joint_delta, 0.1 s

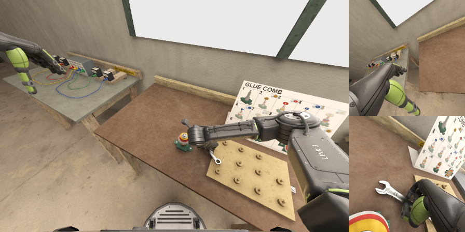R joints 78 30 -108 112 51 -102 147, 422 -157 -7, 0 3 -100, 52 -85 -2, 5, tips 18 32 106, 18 60 108, 7 44 65, -10 42 58, -21 41 53. L joints 105 74 -62 103 86 -98 27, 433 392 381, 0 0 -100, -100 0 0, 96, tips 15 12 123, 21 -106 124, 4 -106 125, -13 -107 122, -28 -104 102. Torso joints 452. Base. Head 0 46. Camera 102 2 561, 70 0 -72, 0 -100 0

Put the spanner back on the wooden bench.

R500500501500501500499495t500502498i501495498m500501500r499501499l500500500 L500499500499500500500500 B500500500
